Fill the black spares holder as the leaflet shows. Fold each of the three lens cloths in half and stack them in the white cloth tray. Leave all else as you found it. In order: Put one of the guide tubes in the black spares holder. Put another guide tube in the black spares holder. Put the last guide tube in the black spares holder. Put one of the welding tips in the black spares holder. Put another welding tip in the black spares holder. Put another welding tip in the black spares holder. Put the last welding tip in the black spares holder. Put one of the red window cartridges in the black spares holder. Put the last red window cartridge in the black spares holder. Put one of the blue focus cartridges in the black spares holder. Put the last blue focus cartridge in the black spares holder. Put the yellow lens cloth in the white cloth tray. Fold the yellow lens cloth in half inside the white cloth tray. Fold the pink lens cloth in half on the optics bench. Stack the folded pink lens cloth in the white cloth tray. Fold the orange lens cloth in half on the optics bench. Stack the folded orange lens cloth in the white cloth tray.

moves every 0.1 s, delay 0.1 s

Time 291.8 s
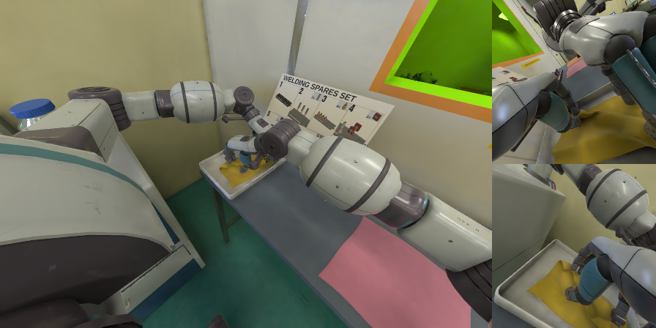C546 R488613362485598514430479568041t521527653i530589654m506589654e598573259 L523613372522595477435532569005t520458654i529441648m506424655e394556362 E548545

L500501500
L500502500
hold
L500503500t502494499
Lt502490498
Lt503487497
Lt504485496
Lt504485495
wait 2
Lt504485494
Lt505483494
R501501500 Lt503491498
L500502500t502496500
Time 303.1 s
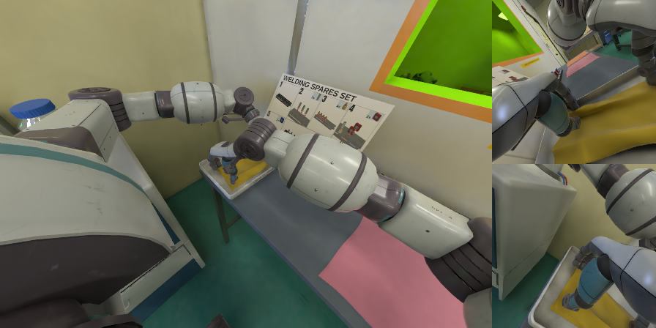C546 R476615352494600506429491570075t521510653i530606655m506606654e592572265 L523614372522595477435532569013t522458651i530425654m506424654e394556362 E548545

R500496500500501500500 L499496501t500503501
R499492500 L499493501i500499501
R499487500500501500500 L500489501t500503501i500497501m500496501
R501483499501501500500 L500485501501500501500
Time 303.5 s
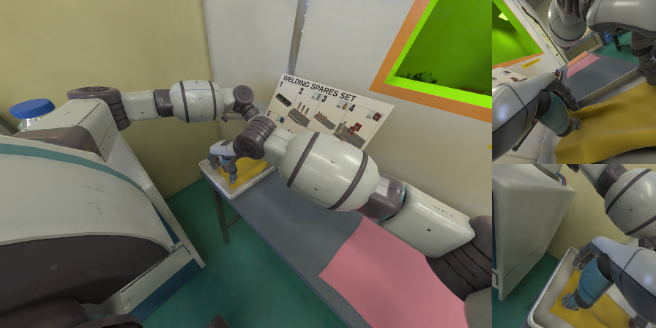C546 R476613352494600506430491570075t522510653i530606655m506606654e592571265 L522612372522595477435532569017t522461653i530424654m506424654e394556362 E548545

R502480499501502500500e505486501 L501482501502500502500
R505479497500503500500e508475502 L502480500505501504500
R507478496e511466501 L503480499507502506500
R510479494500502500500e512471497 L504480499508502507500
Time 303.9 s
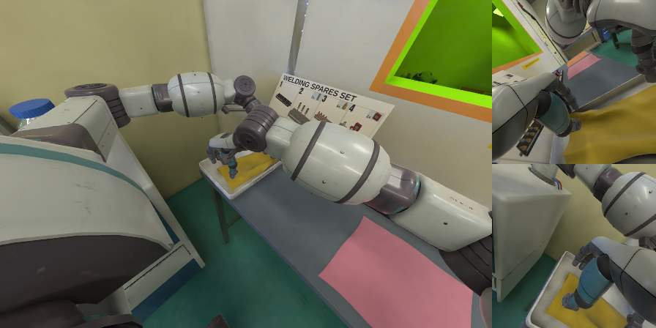C546 R477604351494600507432491573075t522511653i530606655m506606654e593565266 L523604372519596481434527570021t522463653i530421655m506421655e394554362 E548545

R511482494500502500500e511482495 L504481499507501508500
R511486494 L503484499506501507500
R509490494499501500500 L503487499505501505500
R507492496500501500500 L502491500504501503500
